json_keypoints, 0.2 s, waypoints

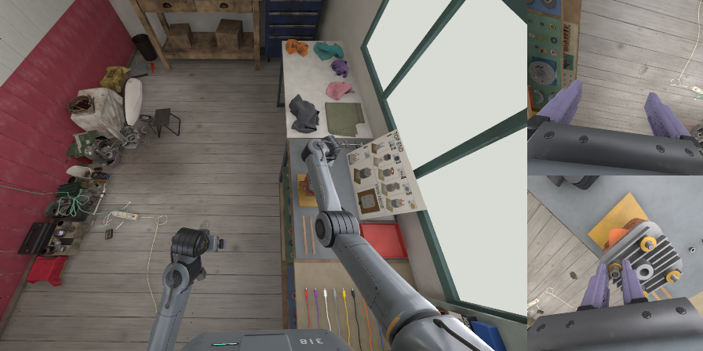R 586 -266 225, 0 0 -100, -55 -84 0, 22. L 251 200 288, 0 0 -100, 0 100 0, 94. Base. Head -2 66. Camera 219 -2 1008, 40 -1 -92, -3 -100 0
{"right": {"points": [586.3, -265.7, 344.7, 597.6, -248.4, 224.7, 574.6, -283.7, 224.8]}, "left": {"points": [250.8, 200.3, 408.4, 250.8, 257.3, 288.5, 250.8, 143.3, 288.4]}, "base": [0.0, 0.0, 0.000], "head": [-0.027, 1.156]}

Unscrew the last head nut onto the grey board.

{"right": {"points": [586.1, -265.8, 345.0, 591.9, -257.2, 225.0, 580.1, -275.5, 225.0]}, "left": {"points": [250.6, 200.3, 408.4, 250.6, 257.3, 288.4, 250.6, 143.3, 288.4]}, "base": [0.2, 0.1, 0.000]}
